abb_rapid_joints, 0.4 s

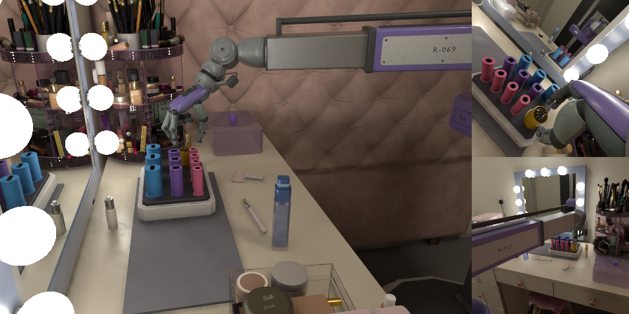R joints 16 87 204 23 -57 -37, 810 -145 116, 0 3 -100, 97 24 0, 46, tips 15 16 122, 24 78 123, 6 78 123, -8 30 75, -18 32 65. Torso joints 612. Camera 816 745 447, -13 -91 -40, -99 14 0
MoveAbsJ [16.3,87.0,203.9,22.8,-56.5,-37.3], vmax, fine, tool0;
g_MoveTo 46.3;
Set_thumb [15.4,16.5,122.2];
Set_index [23.5,77.9,123.0];
Set_middle [6.3,77.6,122.5];
Set_ring [-8.3,30.2,74.8];
Set_little [-17.5,31.5,65.4];
Set_torso [611.8];

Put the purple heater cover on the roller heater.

MoveAbsJ [21.5,89.5,170.6,17.4,-56.3,-28.1], vmax, fine, tool0;
Set_thumb [15.5,17.0,122.4];
Set_index [23.5,78.9,123.0];
Set_middle [6.3,77.7,122.5];
Set_ring [-8.3,31.2,77.7];
Set_little [-17.7,32.1,70.4];
